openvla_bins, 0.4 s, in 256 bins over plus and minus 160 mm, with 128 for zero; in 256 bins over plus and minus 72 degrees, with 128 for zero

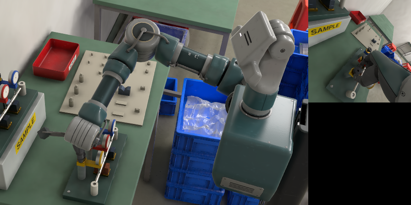R -213 153 1382, -9 74 66, 0 -66 75, 10, tips 18 29 124, 15 64 125, 6 45 63, -10 43 56, -22 41 51. Base. Camera 1183, 10 -74 -67

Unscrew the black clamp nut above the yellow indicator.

128 128 128 136 67 73 0 128 128 128 128 128 128 128 128 128 128 128 128 128 128 128 128 128 128
